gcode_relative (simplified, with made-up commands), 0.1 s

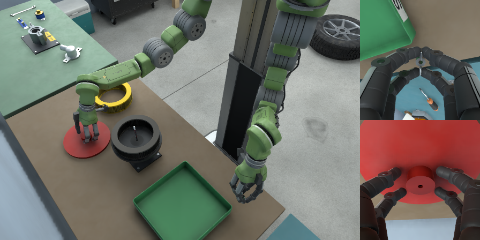R 678 -237 30, 29 -2 -96, 6 100 0, 50, tips 18 -35 146, 18 32 146, -18 31 147, -18 -31 147. L 414 386 111, 26 14 -96, -88 43 -17, 0, tips 19 8 145, 18 -5 145, -18 -6 145, -18 7 146. Base. Camera 828 555 983, -41 -49 -77, -77 64 0

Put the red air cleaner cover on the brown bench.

T1 G91 G1 X0.3 Y0.0 Z11.1 A0.0 B0.0 C0.0 S53.5
T2 M100 (index) 0.0 -1.1 1.0
